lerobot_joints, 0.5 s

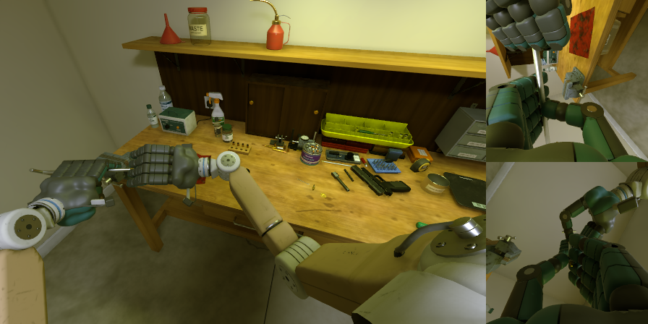R joints 24 4 84 86 -61 -103, 631 27 285, 40 92 0, -49 21 85, 0, tips 0 -10 179, 43 14 183, 14 14 183, -14 14 183, -43 14 183. L joints 19 6 109 24 -65 -14, 669 139 250, 81 -36 -45, -41 19 -89, 0, tips 0 -29 148, 43 -48 185, 14 -48 185, -14 -48 185, -43 -48 185. Torso joints 687. Camera 96 -39 694, 67 -36 -65, -46 -89 0
{"right_j1.pos": 24.4, "right_j2.pos": 3.9, "right_j3.pos": 84.1, "right_j4.pos": 85.6, "right_j5.pos": -60.8, "right_j6.pos": -102.8, "right_grip.pos": 0, "right_thumb_x.pos": 0.0, "right_thumb_y.pos": -10.3, "right_thumb_z.pos": 178.9, "right_index_x.pos": 42.7, "right_index_y.pos": 14.4, "right_index_z.pos": 182.9, "right_middle_x.pos": 14.2, "right_middle_y.pos": 14.4, "right_middle_z.pos": 182.9, "right_ring_x.pos": -14.2, "right_ring_y.pos": 14.4, "right_ring_z.pos": 182.9, "right_little_x.pos": -42.7, "right_little_y.pos": 14.4, "right_little_z.pos": 182.9, "left_j1.pos": 18.6, "left_j2.pos": 6.2, "left_j3.pos": 108.7, "left_j4.pos": 23.7, "left_j5.pos": -64.6, "left_j6.pos": -14.2, "left_grip.pos": 0, "left_thumb_x.pos": 0.0, "left_thumb_y.pos": -28.8, "left_thumb_z.pos": 147.9, "left_index_x.pos": 42.7, "left_index_y.pos": -47.7, "left_index_z.pos": 185.3, "left_middle_x.pos": 14.2, "left_middle_y.pos": -47.7, "left_middle_z.pos": 185.3, "left_ring_x.pos": -14.2, "left_ring_y.pos": -47.7, "left_ring_z.pos": 185.3, "left_little_x.pos": -42.7, "left_little_y.pos": -47.7, "left_little_z.pos": 185.3, "t1.pos": 686.6}

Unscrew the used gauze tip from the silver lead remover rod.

{"right_j1.pos": 25.0, "right_j2.pos": 4.3, "right_j3.pos": 84.3, "right_j4.pos": 85.5, "right_j5.pos": -60.6, "right_j6.pos": -160.9, "right_grip.pos": 2, "right_thumb_x.pos": 0.0, "right_thumb_y.pos": -21.4, "right_thumb_z.pos": 181.9, "right_index_x.pos": 42.7, "right_index_y.pos": 9.7, "right_index_z.pos": 183.8, "right_middle_x.pos": 14.2, "right_middle_y.pos": 9.7, "right_middle_z.pos": 183.8, "right_ring_x.pos": -14.2, "right_ring_y.pos": 9.7, "right_ring_z.pos": 183.8, "right_little_x.pos": -42.7, "right_little_y.pos": 9.7, "right_little_z.pos": 183.8, "left_j1.pos": 18.6, "left_j2.pos": 6.1, "left_j3.pos": 108.7, "left_j4.pos": 23.3, "left_j5.pos": -64.7, "left_j6.pos": -14.0, "left_grip.pos": 0, "left_thumb_x.pos": 0.0, "left_thumb_y.pos": -34.1, "left_thumb_z.pos": 145.5, "left_index_x.pos": 42.7, "left_index_y.pos": -36.7, "left_index_z.pos": 184.0, "left_middle_x.pos": 14.2, "left_middle_y.pos": -36.7, "left_middle_z.pos": 184.0, "left_ring_x.pos": -14.2, "left_ring_y.pos": -36.7, "left_ring_z.pos": 184.0, "left_little_x.pos": -42.7, "left_little_y.pos": -36.7, "left_little_z.pos": 184.0, "t1.pos": 686.6}
